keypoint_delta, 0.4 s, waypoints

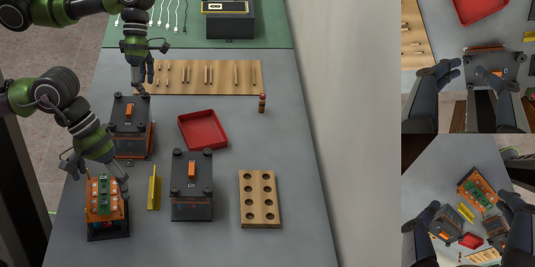R -214 831 730, 0 100 0, -86 0 51, 106, tips 0 -62 145, 12 61 146, -12 61 147. L -155 848 1093, 8 100 2, -19 3 -98, 26, tips 0 22 145, 12 -20 146, -12 -21 146. Base. Camera 1004, 0 69 73, 100 0 0

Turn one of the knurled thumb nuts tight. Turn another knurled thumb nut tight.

R501501498504500498496499503t500500500i500500501m500500500 L501500498499501496501500505t500500500i500500500m500500500 B463520500
